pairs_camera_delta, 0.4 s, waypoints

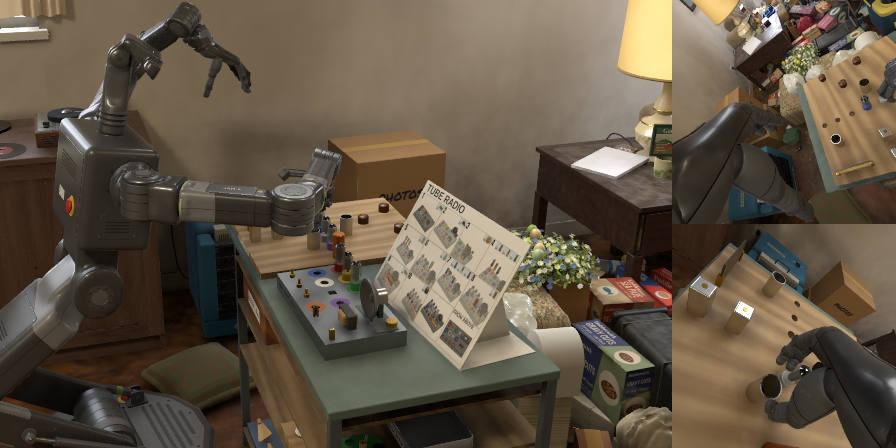R -61 -8 2341, -1 92 39, -17 -39 91, 45, tips 15 17 125, 24 77 126, 6 77 125, -10 40 66, -21 39 59. L -294 -360 2380, -1 92 39, -88 18 -44, 96, tips 15 12 123, 21 -106 124, 4 -106 125, -13 -107 122, -28 -104 102. Base. Camera 1006, 1 -92 -39

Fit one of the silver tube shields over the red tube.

R: position x=+1 y=+11 z=+2 rotation rx=+0.1 ry=+0.1 rz=+0.0 grip=+1 thumb thumb_x=+0 thumb_y=+2 thumb_z=+0 index index_x=+0 index_y=-2 index_z=+0 middle middle_x=+0 middle_y=-1 middle_z=+0 ring ring_x=+0 ring_y=+0 ring_z=+0 little little_x=+0 little_y=+0 little_z=+0 | L: position x=+0 y=+0 z=+0 | base forward=+0 left=+0 turn_left=+0.0
